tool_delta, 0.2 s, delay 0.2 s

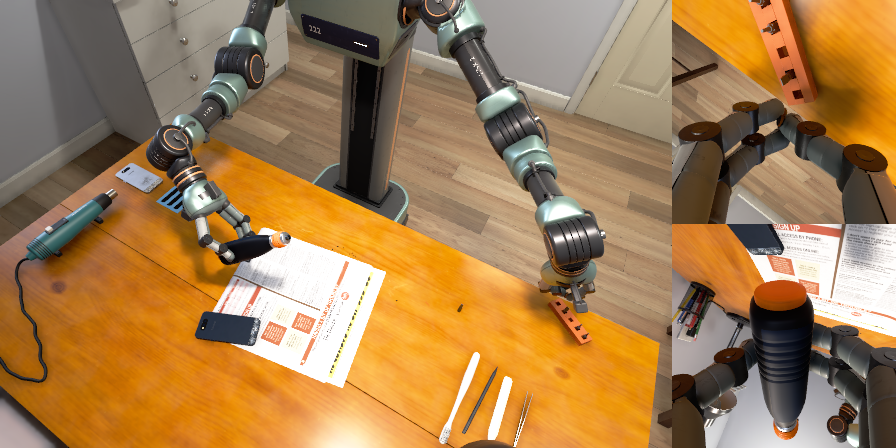R -182 664 465, 56 54 -63, 49 40 78, 29, tips 0 -24 145, 12 22 146, -12 22 146. L 484 735 418, 41 90 13, -91 40 9, 0, tips 0 6 145, 12 -8 147, -12 -2 144. Camera 799, 2 78 62, 100 -2 0

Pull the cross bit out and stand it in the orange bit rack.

R500500500500500500485t500528487i500478491m500476490 L504505514496498499501t500491496i500516493m500504498
